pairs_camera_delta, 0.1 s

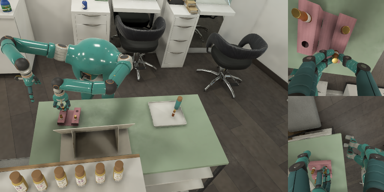R -693 -31 1439, -6 62 78, -7 -78 62, 126, tips 0 -75 145, 12 74 147, -12 74 147. L -535 80 1488, -13 66 74, -95 14 -29, 8, tips 0 14 145, 12 -12 146, -12 -10 146. Base. Camera 1265, 13 -67 -73

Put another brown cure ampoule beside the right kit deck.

R: index index_x=+0 index_y=-1 index_z=+0 middle middle_x=+0 middle_y=+0 middle_z=+0 | L: position x=-1 y=+4 z=+4 rotation rx=-0.1 ry=+0.0 rz=+0.0 grip=-8 thumb thumb_x=+0 thumb_y=-8 thumb_z=-3 index index_x=+0 index_y=+4 index_z=-1 middle middle_x=+0 middle_y=+9 middle_z=-4 | base forward=+0 left=+0 turn_left=+0.0
